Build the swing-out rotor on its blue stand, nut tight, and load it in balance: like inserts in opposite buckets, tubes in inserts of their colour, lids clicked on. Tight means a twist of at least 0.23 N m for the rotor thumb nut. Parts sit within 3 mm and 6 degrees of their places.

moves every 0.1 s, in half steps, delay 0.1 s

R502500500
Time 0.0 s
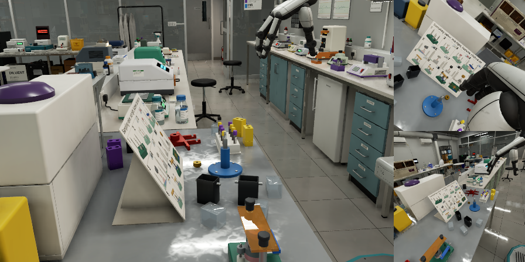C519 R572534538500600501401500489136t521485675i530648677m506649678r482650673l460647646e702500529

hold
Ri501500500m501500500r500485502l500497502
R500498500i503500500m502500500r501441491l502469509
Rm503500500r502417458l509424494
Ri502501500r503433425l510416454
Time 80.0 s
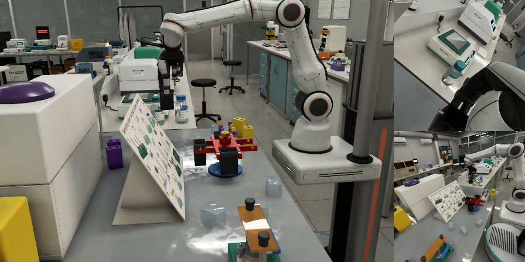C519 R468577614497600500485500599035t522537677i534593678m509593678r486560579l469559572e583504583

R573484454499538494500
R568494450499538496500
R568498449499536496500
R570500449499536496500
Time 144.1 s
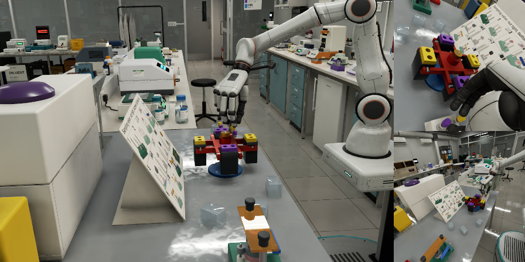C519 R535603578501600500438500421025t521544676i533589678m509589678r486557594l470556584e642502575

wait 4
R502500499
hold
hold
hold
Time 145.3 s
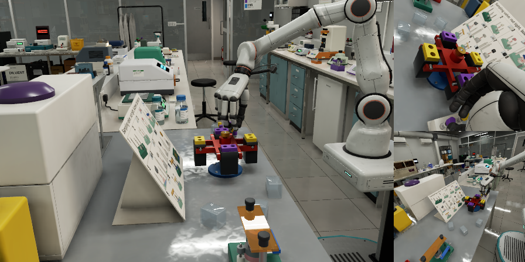C519 R535607578500600500438500422017t521547676i533585678m509586678r486557594l470556584e641502575

R502522500t500503500i500495500m500496500
R502512500t500503500i500494499m500496500
R502506500t500503500i500494499m500496500
Rt500499500i500495500m500496500
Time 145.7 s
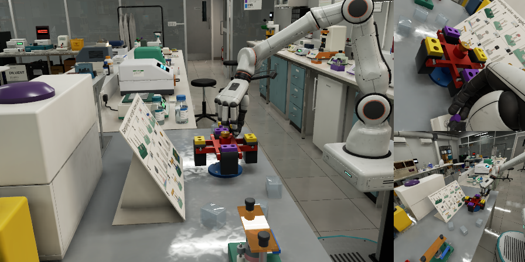C519 R536612578500600500438500422009t521550676i533579678m509581678r486557594l470556584e639503576

Rt500503499i500501500m500500499
Rt501508498i499500499m500499499r500501497l501500497
Rt501513496i499498498m500497498r500500496l501501496
Ri499495498m500495498r500500496
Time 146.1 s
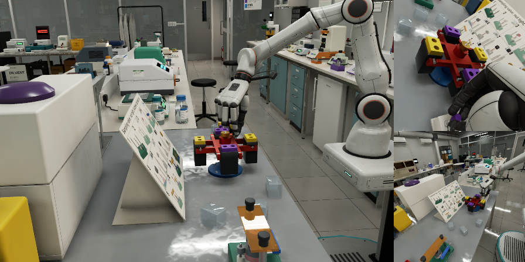C519 R536612578500600500438500422007t522552676i533578678m509581678r486557592l470556583e639503576

R502496500i499494498m500494497r500500496l501501496
R502494500r500500496
R500490500r500501496l501501497
R500474500r500501496l500501497
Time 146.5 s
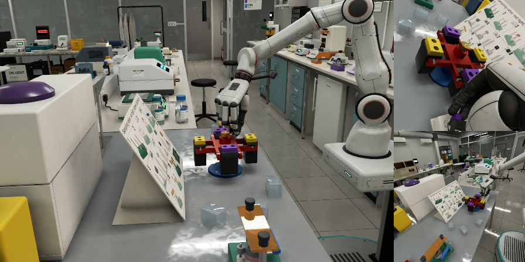C519 R535611578500600500437500422006t522552676i533577677m509580677r486557586l470557578e640503576

R500450498
R499422496r500501496l500501497
R496404491
R494398484r499501497l500501497
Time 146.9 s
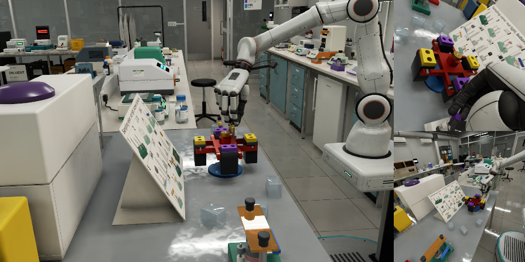C519 R535599577500600500437500422005t522552676i533577677m509580677r486558582l470558574e643502575

R489396477
R484400465500502498500r499502499
R476414455
R467456439500502500500
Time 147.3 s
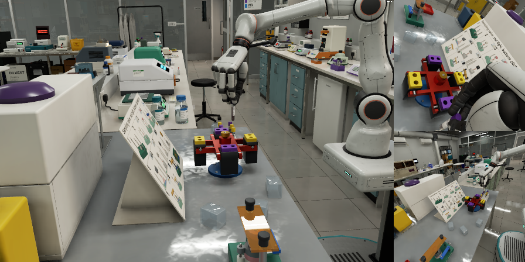C519 R531576570500600500437500423005t522552676i533577677m509580677r485560580l469559572e647501572

R462502429500504500500
R469528441
R479526460498502501500
R492516482
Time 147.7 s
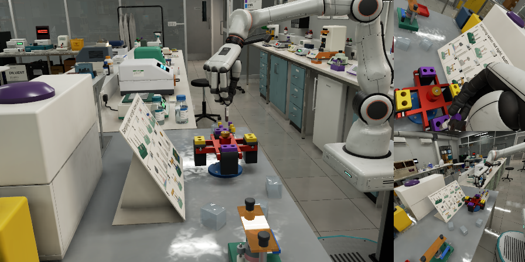C519 R525577559501600501435502424005t522552676i533577677m509580677r485560580l469559572e643502571

R499506494
hold
hold
hold
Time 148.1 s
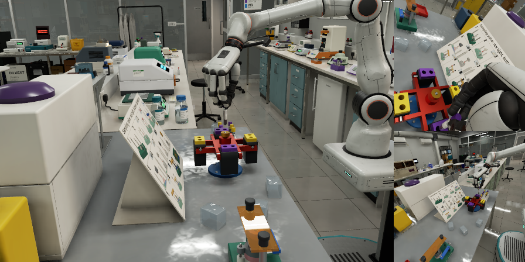C519 R524579557500600500435500424005t522552676i533577677m509580677r485560580l469559572e643502571

hold
R502508500498500501500
R501520502
R501524502498500501500
R500524500
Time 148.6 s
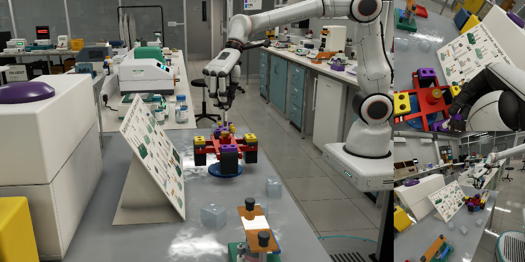C519 R524581557500600499435499424005t522552676i533577677m509580677r485560580l469559572e643502571

R502530500
R502540500
R502544500
R501544502
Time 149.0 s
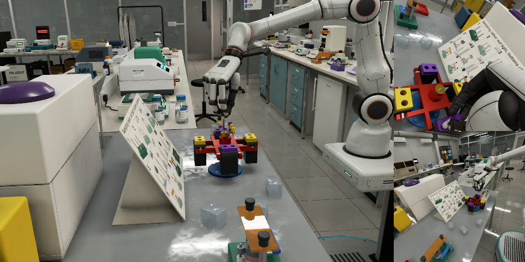C519 R524588557500600498435498424005t522552676i533577677m509580677r485560580l469559572e641502572

R501534502
R502524500
R502510500
hold
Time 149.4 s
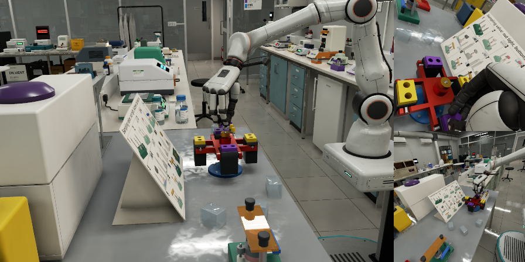C519 R524596557499600498435498424005t522552676i533577677m509580677r485560580l469559572e639503572

hold
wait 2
Rt500505499i500497499m500497499
R502496500t500501500i500499500m500499500
Rt500499500i500501500m500501500
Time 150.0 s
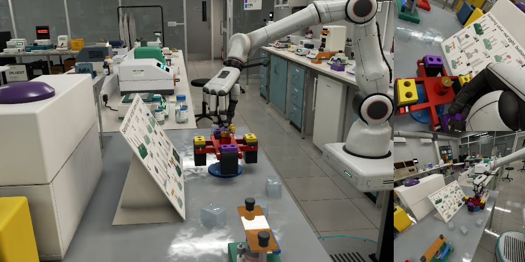C519 R524597557499600498435498424006t522552676i534577677m509581677r485560580l469559572e639503572

Rt500499500i500502500m500502500
Rt500498500i500503500m500502500
Rt500498500i500503500m500503500
hold
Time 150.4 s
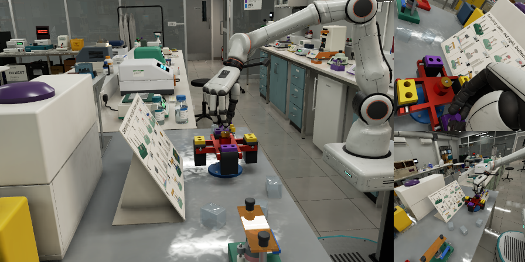C519 R524596557499600498435498424011t522550676i534580678m509583678r485560580l469559572e639503572

Ri500504500m500502500r500499502l501498504
R502496500t500498500i500505500m500502500r500497509l500498504
R502478500t500495500i500506500m500504500r501498508l500498508
R501456504i500505500r501499504l500498506
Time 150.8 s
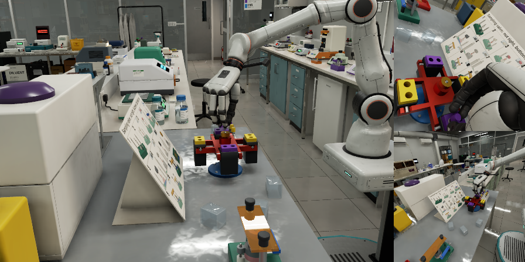C519 R524596557499600498435498424017t521548676i534585678m509586678r486558586l469557576e640502572

R502440519500504500500r500500503l501500504
R501436539500508498500r499500503l501500502
R501460566500514498500l501500502
R500492586502518499500r500500503l500500502
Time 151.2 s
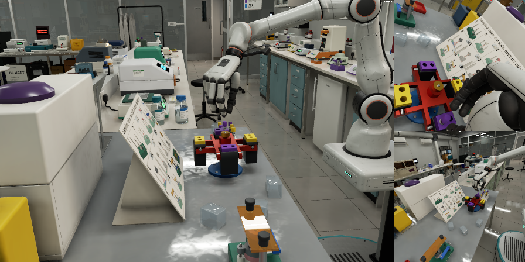C519 R524585561499600498433498426024t521544676i534589678m509589678r486558590l469556582e642502572

R500528593502520499500r500500503l500500502
R501552582502518499500l501499502
R501568564502514500500
R501574546502510500500
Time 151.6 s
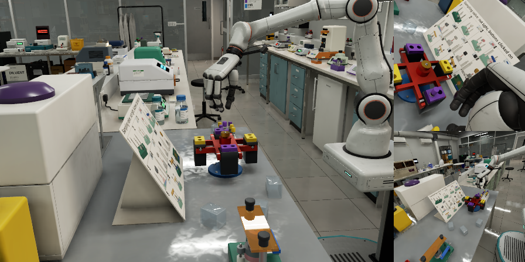C519 R524589579500600499423500436024t521544676i534589678m509589678r486558593l469556584e641502575

R503564532502508500500
R503544521
R503522511502502500500
hold
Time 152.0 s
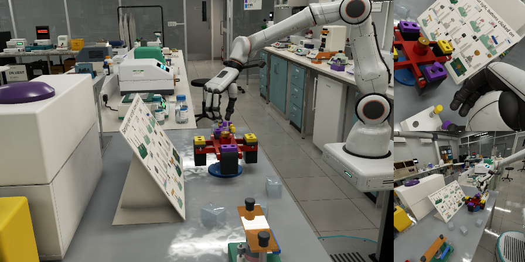C519 R524602587500600499420500440024t521544676i534589678m509589678r486557594l470555585e638503577

hold
hold
R502516499t500501500i500499500m500498500
R502532499t500503500i500496500m500495500
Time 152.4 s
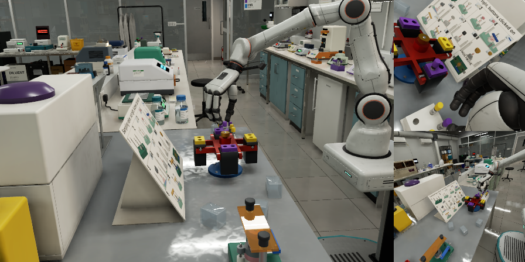C519 R524603587500600500419500441024t521544676i534589678m509589678r486557594l470555585e638503577

R500538500
R500532500t500503500i500496500m500495500
R502522500i500496500m500495500
R502514499t500502500i500496500m500495500
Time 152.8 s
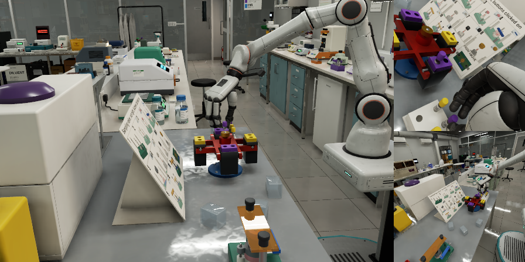C519 R523610587500600500420500441017t522547676i534585678m509584678r486557594l470555585e635504578

Rt500503500i500496500m500495500
Ri500496500m500495500
R502498500t500503500i500496500m500495500
Rt500499500i499500500m500499500
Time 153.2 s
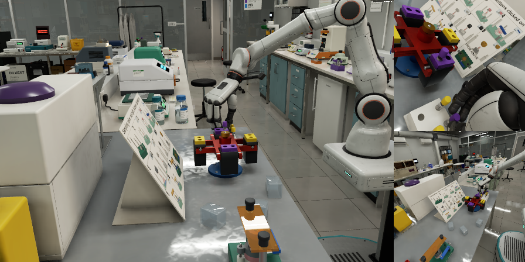C519 R524612587500600500419500441009t522549676i534581678m509578678r486557594l470555585e634504578

Rt500504499i499499500m499499499r500500499l500500499
R502498500t500509497i499497498m499497497r500500496l501500496
R502496500t501513496i499495498m499495497
Rt501509497m500496498r500500496l501501496
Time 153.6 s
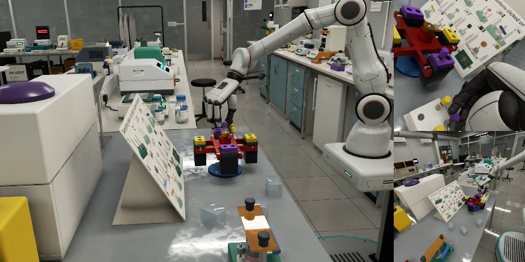C519 R524612587500600500419500441007t522550676i533580678m509576677r486557592l470555583e635504578

R502492500t500506499i499496499m500498500r500500496l501501496
R502472500r500501496
R502448499m500498499r500501496l500501497
R502422492t500507498i499495498r500501496l500501497
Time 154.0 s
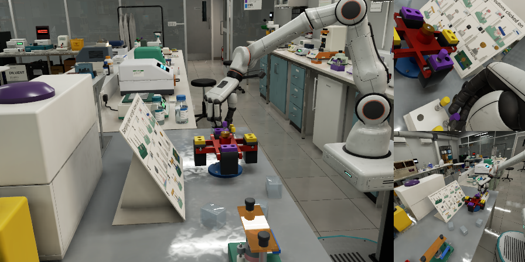C519 R524608587500600500419500441006t522551676i534580678m508576678r486558586l470556578e637504577

R501404486
R503396472t501508497i499494498m500497498r500501496l500501497
R504400456t501509497m500496498l500501497
R504408439t501510497r499501497l500501498
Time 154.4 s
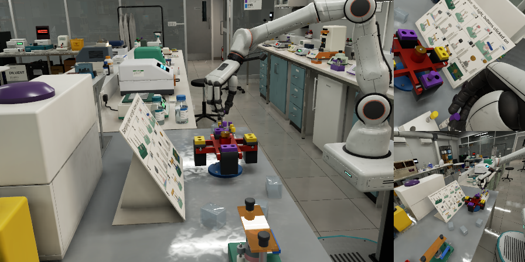C519 R524588583500600500419500441005t522551676i534580678m509576677r486559582l469558574e644502574

R505416429500502500500i499493498r499502498l500501499
R505426419
R507436411r500502499
R506458405
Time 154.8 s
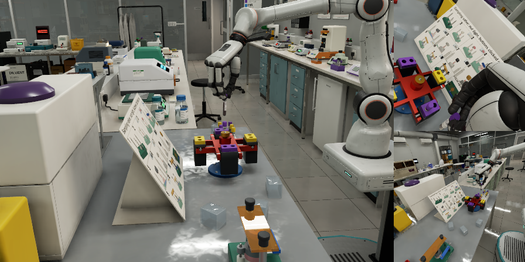C519 R524573569499600501419500442005t522552676i534580678m509575677r486560579l469559572e649501571

R506476397498500500500
R508494391498502500500
R507506393
R507518395
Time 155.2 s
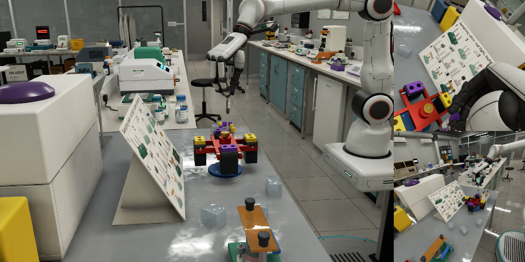C519 R525567547500600501418501442005t522552676i534580678m509575677r486561579l469559572e653500569

R508528399
R507540403498502501500
R507546413
R506540433
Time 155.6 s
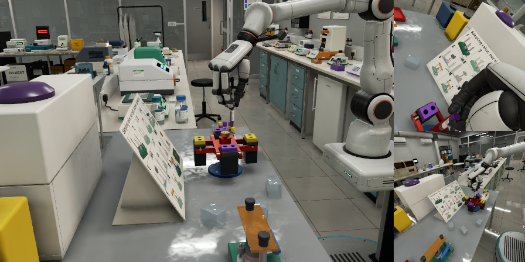C519 R527573525500600501418501443005t522552676i534580678m509575677r486561579l469559572e652500567

R505528454
R503512478
hold
R501500502t501508498m500498500
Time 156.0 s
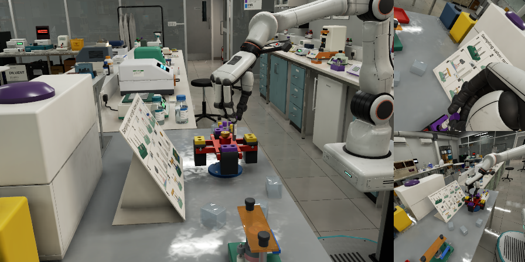C519 R527579513500600501418500443005t522552676i534580678m509575677r486561579l469559572e650501566

Rt500506499i498494498m500499500
hold
Rt501506498
R501498504
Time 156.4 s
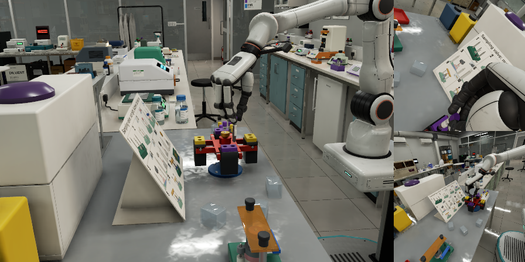C519 R527579513500600500418500443005t521551676i534579678m509576678r486561579l469559572e650501566

hold
R501498504
hold
hold
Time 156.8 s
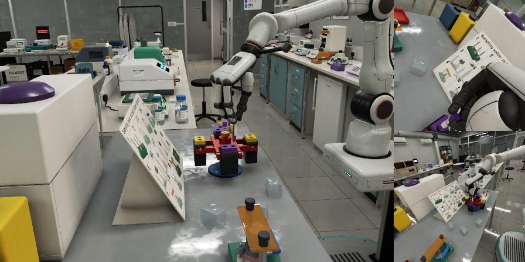C519 R527579514500600500418500443005t521551676i534579678m509576678r486561579l469559572e650501566

hold
R497508503
R495518505498500501500
R497522505
R500522502498500501500
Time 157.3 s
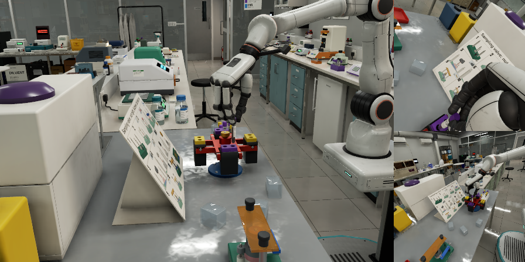C519 R526581514499600499418499443005t521551676i534579678m509576678r486561579l469559572e649501566

R502530500
R501540502
R501544502
R501544502
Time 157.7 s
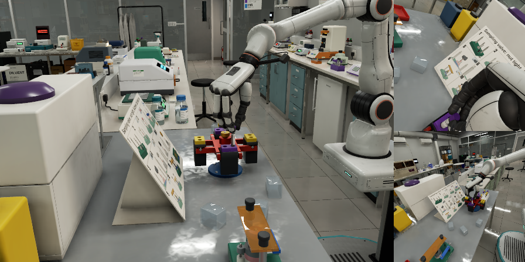C519 R526588514499600498418498443005t521551676i534579678m509576678r486561579l469559572e648501565

R501534502
R501524502
R502510500
R502502500
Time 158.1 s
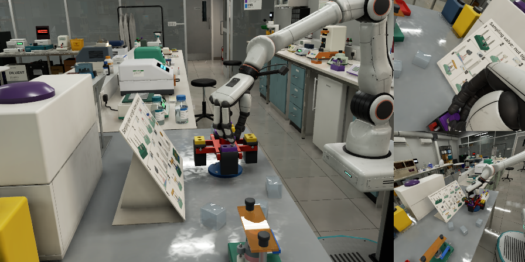C519 R526596514499600498418498443005t521551676i534579678m509576678r486561579l469559572e646501565

hold
R501500502
Rt502505499i499496498m500499500
R501498502t501502500i500499500
